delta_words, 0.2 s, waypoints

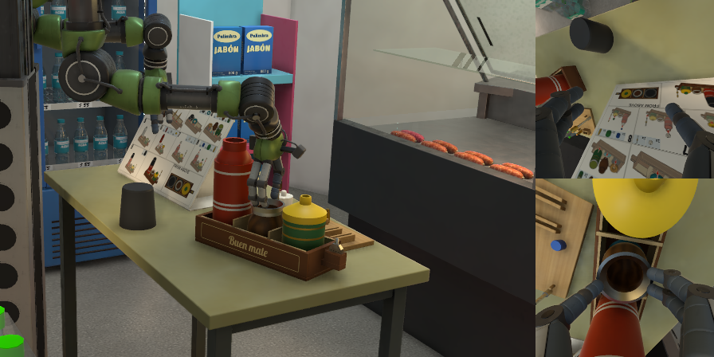R 24 534 1705, 1 100 -1, -43 0 -90, 54, tips 0 -36 145, 12 36 146, -12 35 145. L -258 462 2070, 15 90 -40, -31 43 85, 104, tips 0 61 145, 12 -60 147, -12 -60 147. Base. Camera 666, 1 28 96, 100 -5 0

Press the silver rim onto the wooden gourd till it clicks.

R left 5 down 21 tipaway 1 open 4t500498501i500501502m500502502 L right 1 tipaway 0 open 1t500500500i500500500m500499500 B500500500
